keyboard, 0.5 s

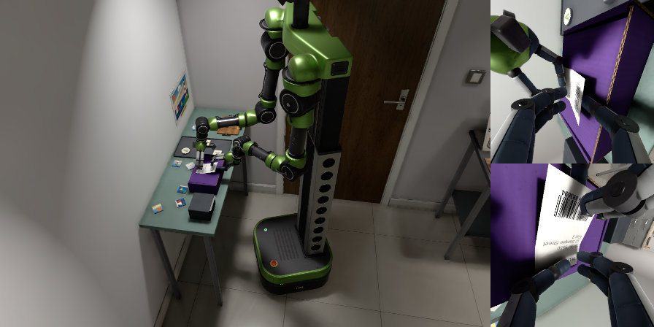R -317 1419 1461, -11 74 -66, 14 -65 -75, 9, tips 0 -11 144, 12 15 146, -12 15 147. L -228 1405 1456, -86 49 14, 49 87 -8, 19, tips 0 20 146, 12 -16 147, -12 -16 146. Base. Camera 2364, -3 69 72, 100 4 0

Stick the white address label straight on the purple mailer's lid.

R> z22 thumb 0 -4 1 L> d1 s1 x4 thumb 0 -3 0
